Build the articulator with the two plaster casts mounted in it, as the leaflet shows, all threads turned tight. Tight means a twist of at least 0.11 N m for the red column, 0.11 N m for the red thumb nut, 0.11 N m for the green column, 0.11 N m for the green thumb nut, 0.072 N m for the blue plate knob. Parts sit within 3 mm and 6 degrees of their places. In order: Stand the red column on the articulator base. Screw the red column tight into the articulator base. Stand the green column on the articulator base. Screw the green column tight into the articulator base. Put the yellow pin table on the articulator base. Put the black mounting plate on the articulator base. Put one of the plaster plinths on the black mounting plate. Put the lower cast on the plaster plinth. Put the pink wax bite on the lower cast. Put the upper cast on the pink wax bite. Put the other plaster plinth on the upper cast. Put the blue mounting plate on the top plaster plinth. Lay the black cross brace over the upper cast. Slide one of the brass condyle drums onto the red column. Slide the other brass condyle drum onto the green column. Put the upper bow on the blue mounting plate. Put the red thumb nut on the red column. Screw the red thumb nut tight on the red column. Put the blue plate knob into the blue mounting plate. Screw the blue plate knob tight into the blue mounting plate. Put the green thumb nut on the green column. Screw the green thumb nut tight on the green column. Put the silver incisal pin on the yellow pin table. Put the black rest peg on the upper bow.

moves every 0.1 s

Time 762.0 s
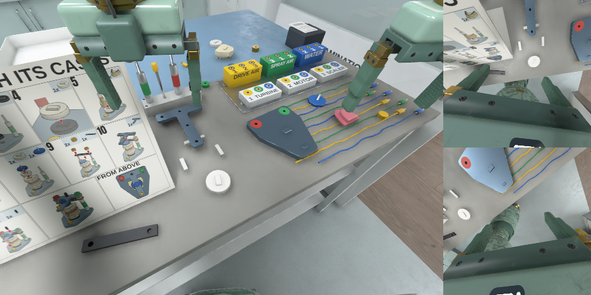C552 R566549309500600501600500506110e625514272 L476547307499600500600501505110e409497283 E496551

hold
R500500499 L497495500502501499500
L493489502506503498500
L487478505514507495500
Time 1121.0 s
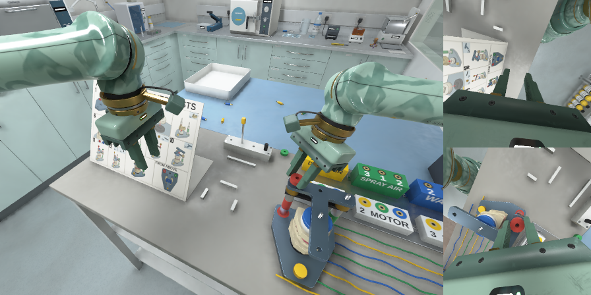C542 R544588319476597493473500596028e618534282 L462575321500600500462500407032e397524291 E500542

R500502501500534500500
R500502500499534499500
R500502500499532499500
R500502500499519500500
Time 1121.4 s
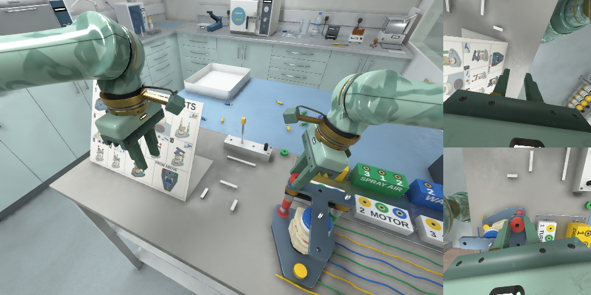C542 R544588320476597506524500597028e620531280 L462575321500600500462500407032e397524291 E500542

R500502500500506500500
hold
hold
R500502499500500500511
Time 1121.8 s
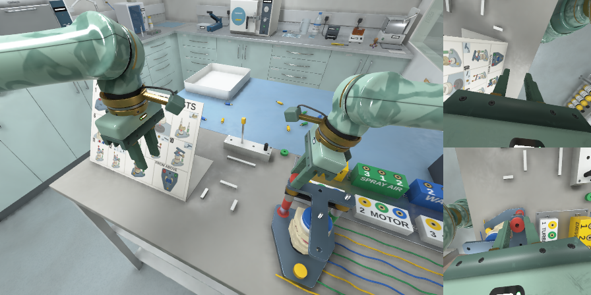C542 R544588320476597507529500596028e620531279 L462575321500600500462500407032e397524291 E500542

hold
hold
hold
R500499499500496499500
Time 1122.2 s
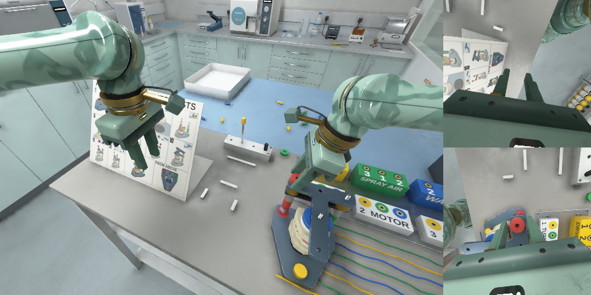C542 R544589319476597507529500596039e620531279 L462575321500600500462500407032e396524291 E500542

R501499499499479495500
R501499499500462491500
R501499499501453490500
R501499499502452490500e484498515
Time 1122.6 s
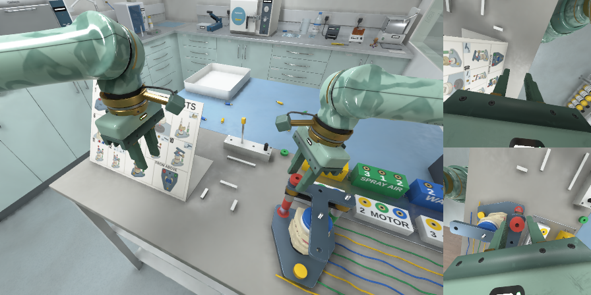C542 R545589319486599498481500598039e615531284 L462575321500600500462500407032e397524291 E500542

R502499499505452490500
R502499500506453492500
R501499500505452496500
R500500499502452499500
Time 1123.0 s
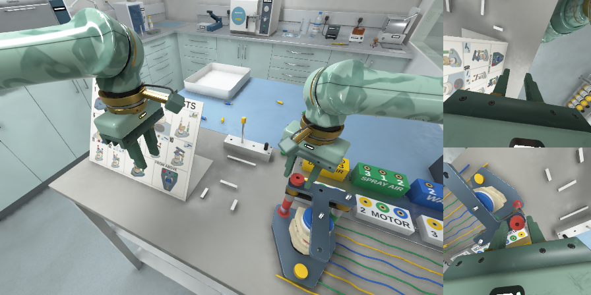C542 R545588319499600500420499560039e611532288 L462574320500600500462500407032e397524291 E500542

R500500500500453500500
R500500500500452500500
R500500499501452500500
R500500499501453501500
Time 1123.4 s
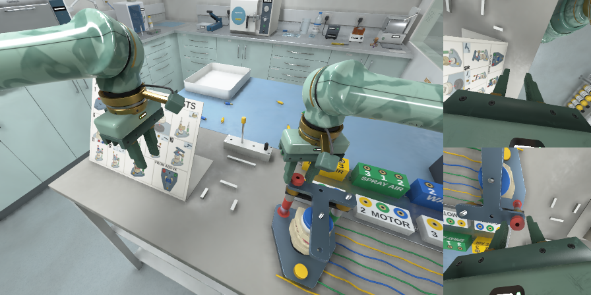C542 R545588319500600500400500491039e611538289 L462574320500600500462500407032e397524291 E500542

R500500500500453501500
R500500500500453500500
R499500499500453500500
R499499499500453500500
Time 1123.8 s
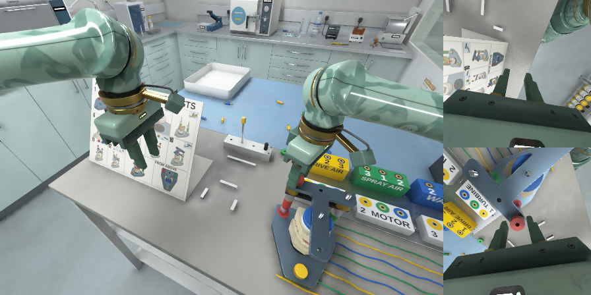C542 R545588319500600500432500427039e611544289 L462574320500600500462500407032e396524291 E500542

R500499500500452500500
R500500500501452501500
R500500499500452501500
R500500499500456500500
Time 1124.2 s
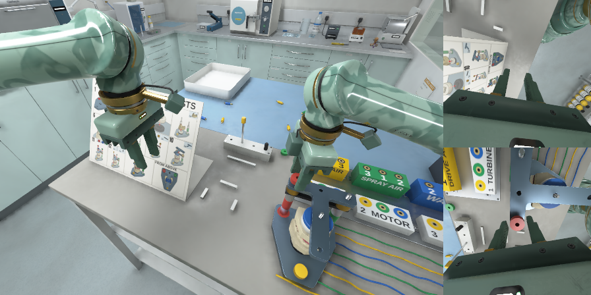C542 R545588319499600500499500400039e609550289 L462574320500600500462500407032e396524291 E500542

R500500500501473500500
R500500499500491500500
hold
hold
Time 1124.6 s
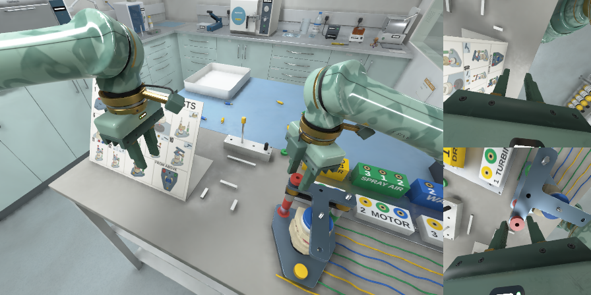C542 R545588319499600500523500403039e609552290 L462574320500600500462500407032e396524291 E500542

R500499500500500500484
hold
hold
hold
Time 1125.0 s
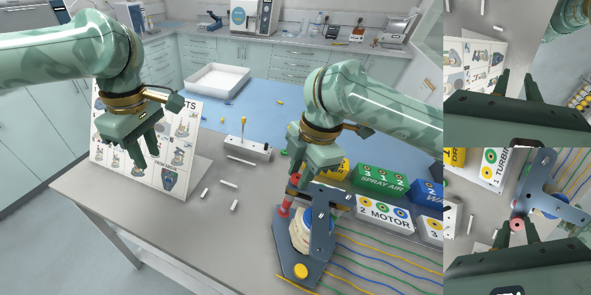C542 R545588319499600500523500403029e609552290 L462574320500600500462500407032e396524291 E500542

R500500500500504500500
R500500500500524500491
R500500499500544500500
R500500499500552499500
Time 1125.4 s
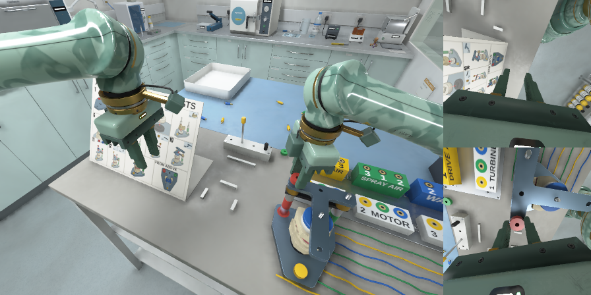C542 R545588319499600500489500401029e610549289 L462574320500600500462500407032e397524291 E500542

R500500500499555499500
R500500500499554500500
R500500500500555500500
R500500500500555500500
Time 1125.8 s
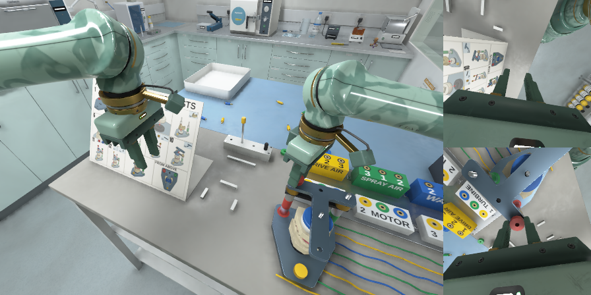C542 R545588319499600500418499443029e611541289 L462574320500600500462500407032e397524291 E500542

R500500500500554499500
R500500500500554499500
R500500500500555500500
R500500500500554500500
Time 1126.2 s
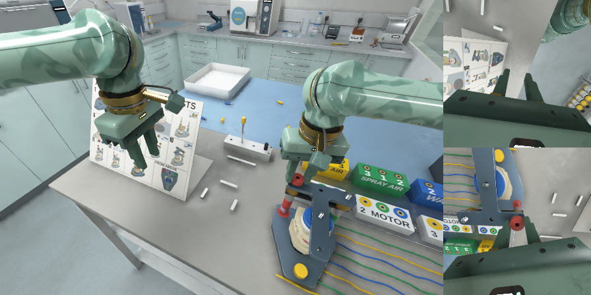C542 R545588319499600500402499522029e611535288 L462574320500600500462500407032e397524291 E500542

R500500500499554499500
R501500500499554499500
R501500500500554499500
R501500500500555499500
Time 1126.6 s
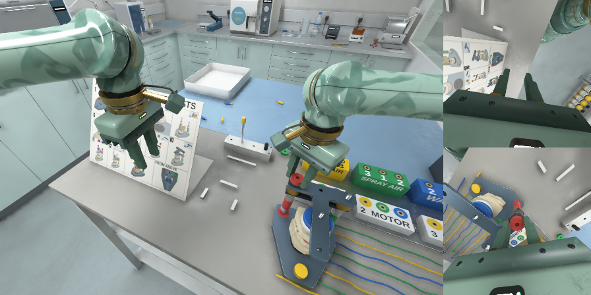C542 R545588319499600500451499587029e611528288 L462574320500600500462500407032e397524291 E500542

R501500500499554499500
R501500499499555500500
R501500499500555499500
R501500499499554499500
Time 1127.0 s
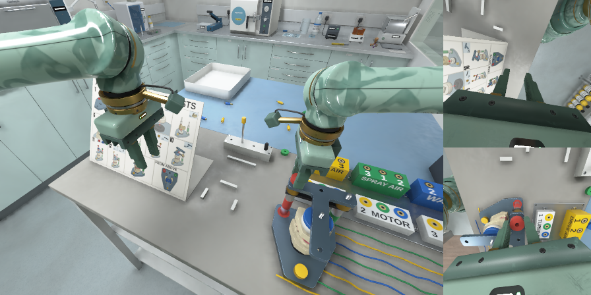C542 R545588319499600501532500595029e610521287 L462574320500600500462500407032e397524291 E500542

R501500499499555499500
R501500499500555499500
R501500499500554500500
R501500499500555500500
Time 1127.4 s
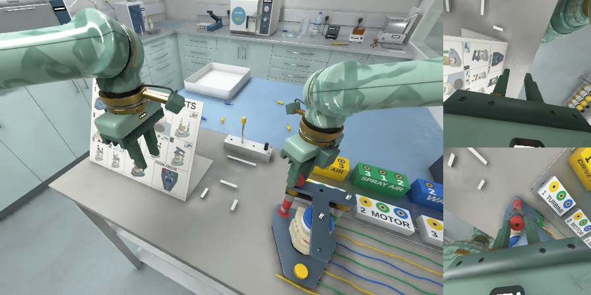C542 R545588319499600500592501539029e607514286 L462574320500600500462500407032e397524291 E500542

R501500499499554499500
R501500499499554499500
R501500499500554499500e494487498
R501500499500554499500e498496500
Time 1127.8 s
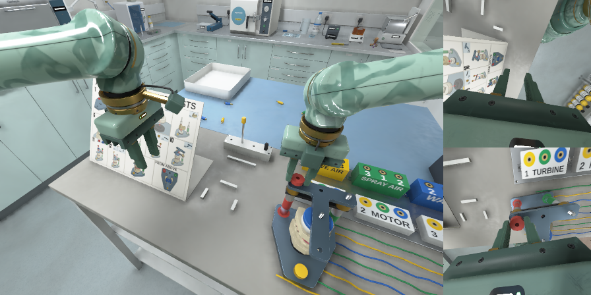C542 R545588319499600500591501458029e604508285 L462574320500600500462500407032e397524291 E500542

R501500499500554499500e498497500
R501500499499555499500
R501500499499551499500
R501500499500531499500
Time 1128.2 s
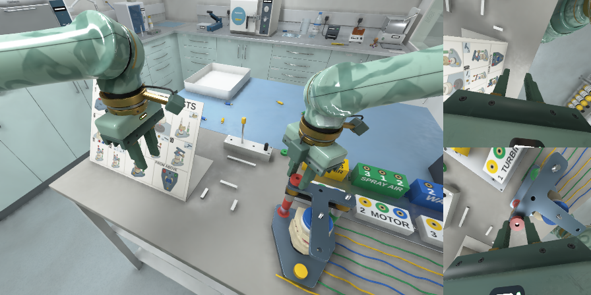C542 R545589319499600500532500405029e602504284 L462575321500600500462500407032e397524291 E500542

hold
R501500499500501500500
hold
R501500499500499500510
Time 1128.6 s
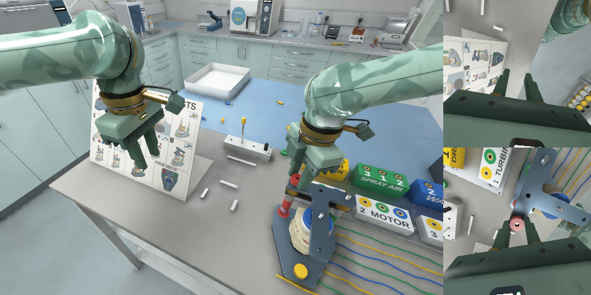C542 R545589319499600500522501403029e601503284 L462575321500600500462500407032e397524291 E500542

hold
hold
hold
R499499500500496500500
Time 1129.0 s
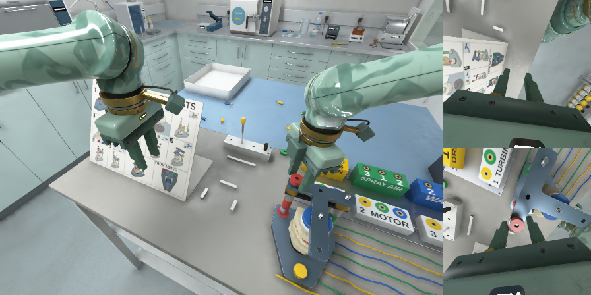C542 R545589319499600500524501403039e601503284 L462575321500600500462500407032e396524291 E500542

R499499500500477500500
R500500500500456500500
R500500500500447500500
R500500499500446500500
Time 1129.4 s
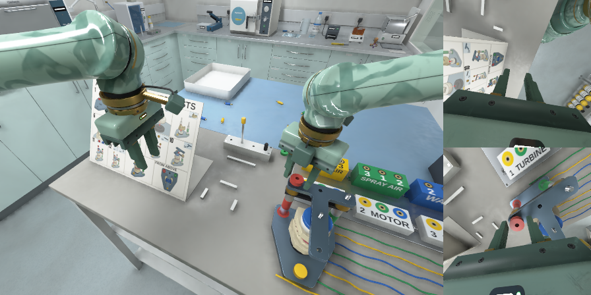C542 R545589319500600500578500438039e604509285 L462575321500600500462500407032e396524291 E500542

R500500499500446501500
R500500499500446501500
R500499500501445500500
R500499500501445500500
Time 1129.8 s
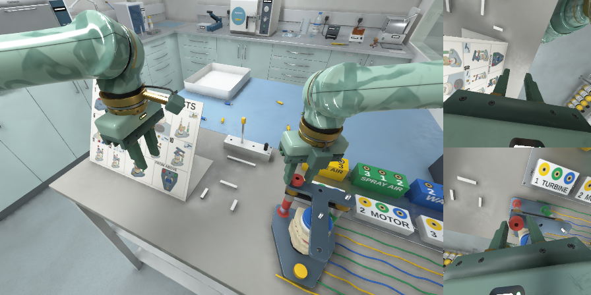C542 R545588319499600500599500516039e608517286 L462575321500600500462500407032e396524291 E500542

R499500499500446500500
R500500499500446500500
R500500500500445501500
R500500500500445501500
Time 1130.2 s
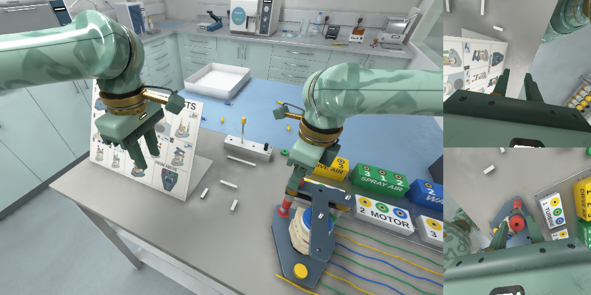C542 R545589319499600500554501584039e610524287 L462575321500600500462500407032e396524291 E500542

R500500500500446500500
R500499499501445500500
R500499499501445500500
R500500499500446500500
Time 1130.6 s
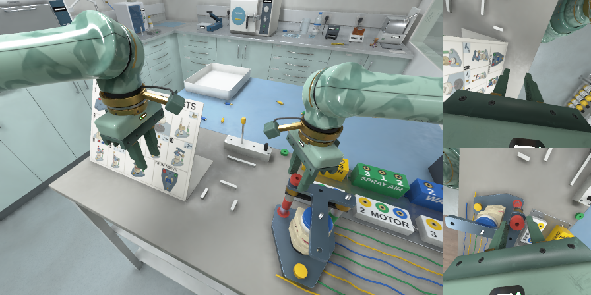C542 R545589319500600500474500596039e611531288 L462575321500600500462500407032e396524291 E500542

R500500500500445500500
R499500500500446501500
R499500499500446501500
R500500499501446501500
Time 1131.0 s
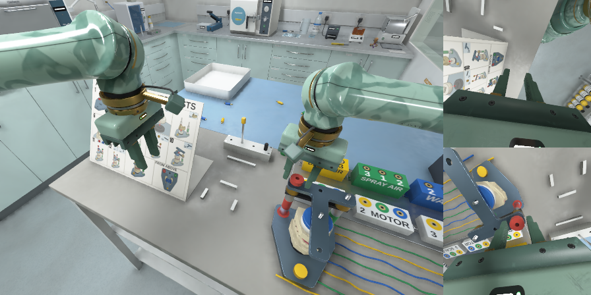C542 R545589319499600500411499545039e611537289 L462575321500600500462500407032e397524291 E500542

R500499499501445500500
R500499500501446500500
R500500500500446500500
R500500500500445500500
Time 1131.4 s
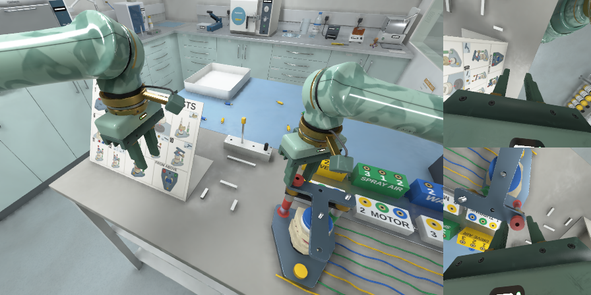C542 R545589319500600500407500464039e611544289 L462575321500600500462500407032e397524291 E500542

R500500499500446501500
R500500499500446501500
R500500500501446500500
R499500500501445500500
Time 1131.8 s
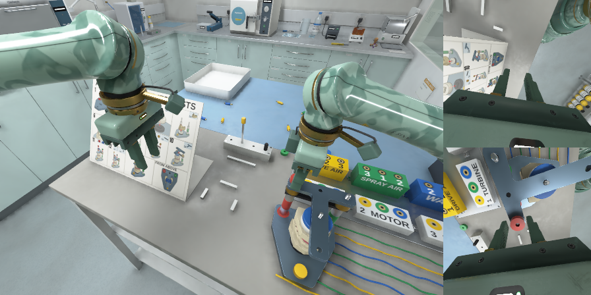C542 R545589319499600500465500407039e609551289 L462575321500600500462500407032e396524291 E500542

R499499499500446500500
R500499499500449500500
R500500500500469500500
R500500500500489500500
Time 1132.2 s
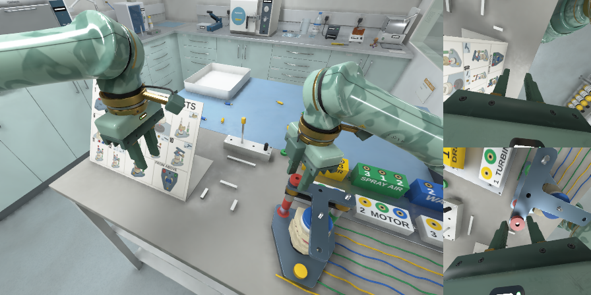C542 R545589319500600500523500403039e608556290 L462575321500600500462500407032e396524291 E500542

hold
hold
R500500499500501500484
hold
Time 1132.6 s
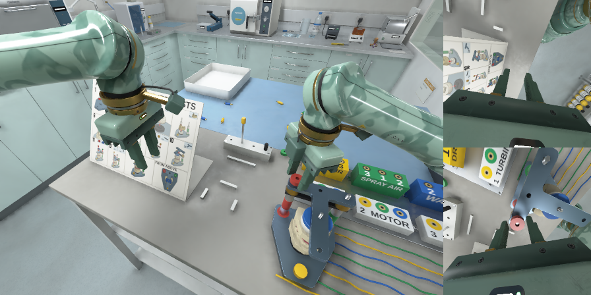C542 R545589319500600500523500403029e608556290 L462575321500600500462500407032e396524291 E500542

hold
hold
R500499500500504500500
R500499500500523500492
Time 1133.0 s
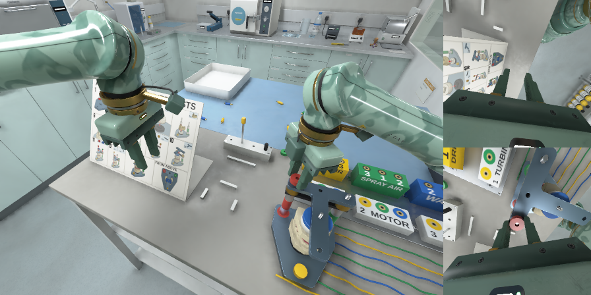C542 R545589319499600500516500401029e608556290 L462575321500600500462500407032e396524291 E500542

R500499500500544500500e505489499
R500499500500553500500
R500500499500554499500
R500500499499554499500
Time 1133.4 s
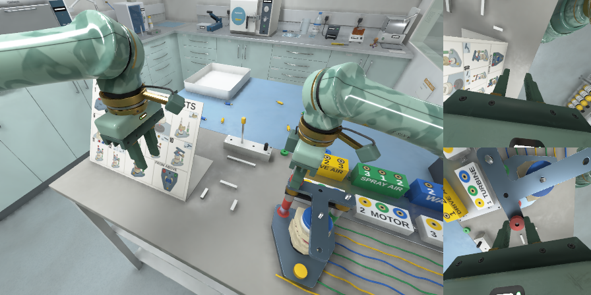C542 R545589319500600500440500420029e609550289 L462575321500600500462500407032e396524291 E500542

R500500500499555500500
R500500499500555500500
R500500499500555500500
R500500499499555500500
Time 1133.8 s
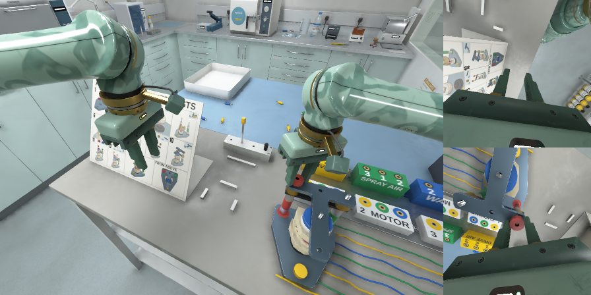C542 R545589319499600500400499491029e611542289 L462575321500600500462500407032e396524291 E500542

R500500499499555500500
R500500499500554499500
R500500499499555499500
R500500499499554500500e500489499
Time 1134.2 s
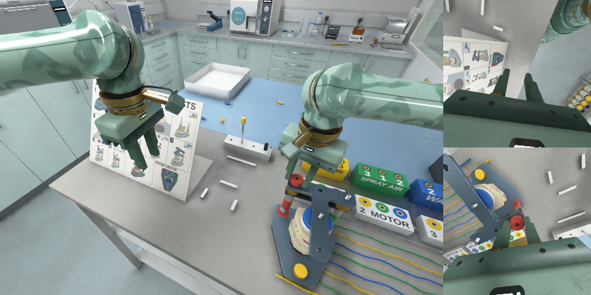C542 R545589319499600500427499568029e611535288 L462575321500600500462500407032e396524291 E500542

R500500499500554499500
R500500499499554499500
R500500499499554500500
R500500499499554500500
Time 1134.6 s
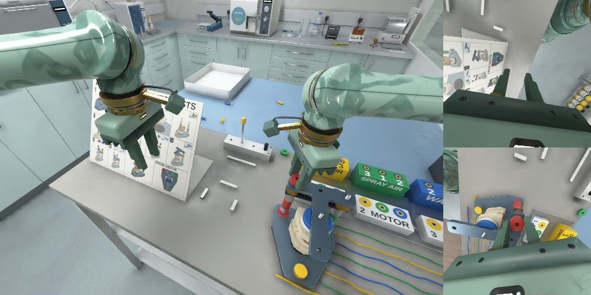C542 R545589319499600500501500600029e611530288 L462575321500600500462500407032e397524291 E500542

R500500499499555499500
R500500499499555499500
R500500500500555500500
R500500500500555500500
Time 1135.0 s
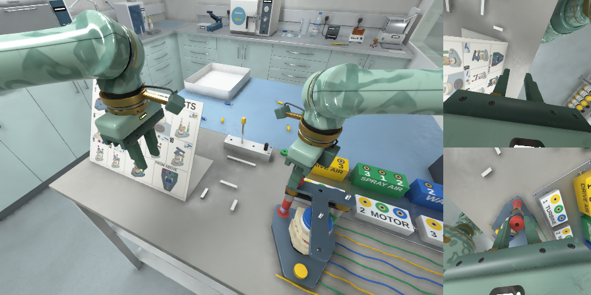C542 R545589319499600500575500566029e610523287 L462575321500600500462500407032e397524291 E500542

R501500500499554500500
R501500500499554500500
R500500500500555499500
R501500500500555499500
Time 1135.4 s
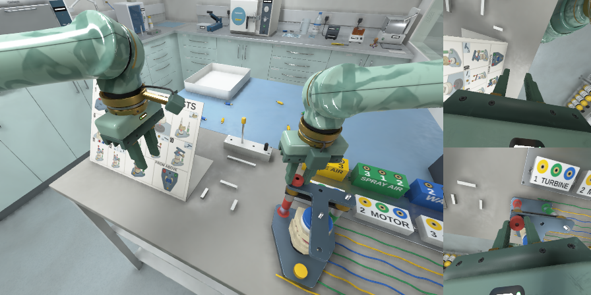C542 R545589319499600500599501488029e607516286 L462575321500600500462500407032e397524291 E500542

R501500500500555499500
R501500500500554499500
R501500500500554499500
R501500499500554499500
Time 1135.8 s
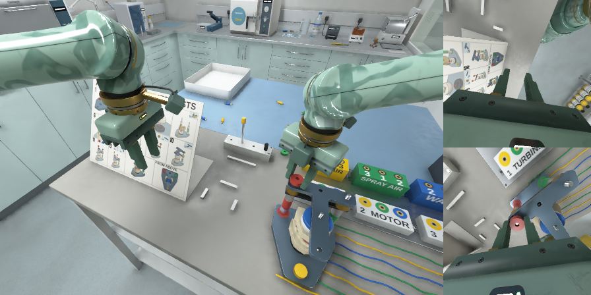C542 R545589319499600500558501419029e604508285 L462575321500600500462500407032e397524291 E500542

R501500499500551499500
R501500500499532499500
hold
R501499499500501500500
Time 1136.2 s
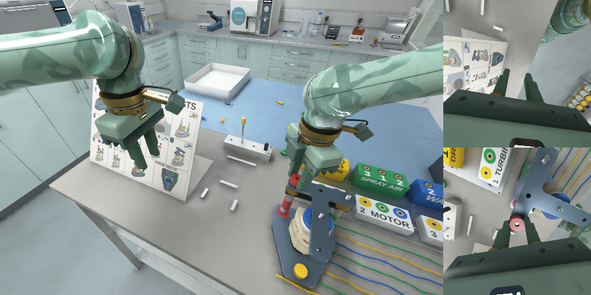C542 R545589319499600500523500403029e601504284 L462575321500600500462500407032e397524291 E500542

hold
hold
R501499500500499500510
hold
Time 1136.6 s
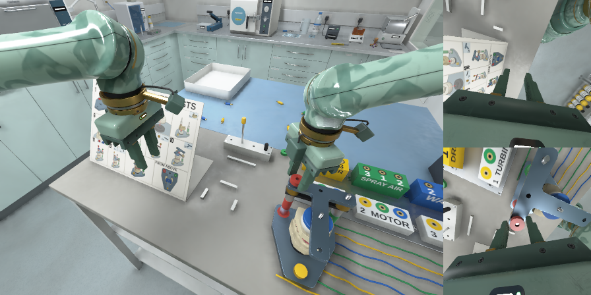C542 R545589319499600500522500403039e601503284 L462575321500600500462500407032e397524291 E500542

hold
R500500499
R500500499500496499500
R500500499500475500500
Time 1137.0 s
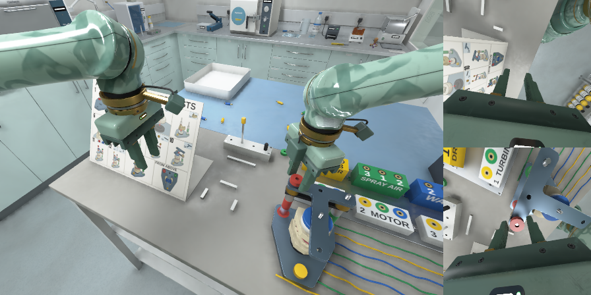C542 R545589319500600500530500405039e601504284 L462575321500600500462500407032e397524291 E500542

R499500499500453501500
R500499500500444501500
R500499500501443500500
R500500500501442500500
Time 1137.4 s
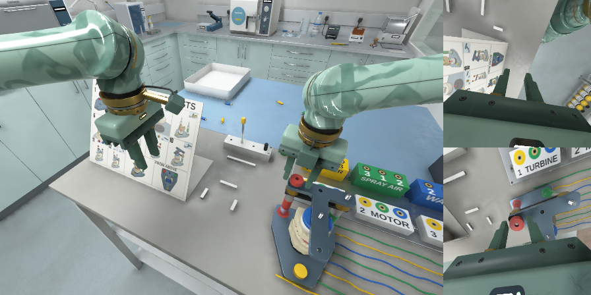C542 R545589319500600500591501459039e606511285 L462575321500600500462500407032e396524291 E500542

R500500499500442500500
R500500499500442501500
R500500500500442501500
R500500500500442500500
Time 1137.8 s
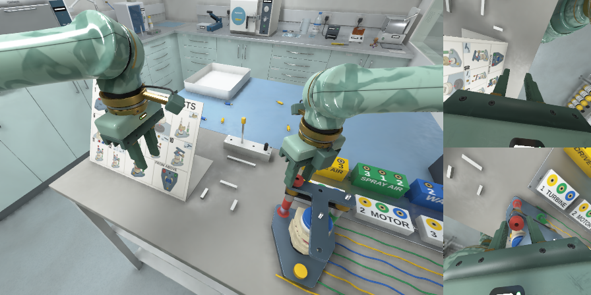C542 R545589319499600500589501545039e609520287 L462575321500600500462500407032e396524291 E500542

R499499500501443500500
R499499499501442500500
R500500499500443500500
R500500499500442500500
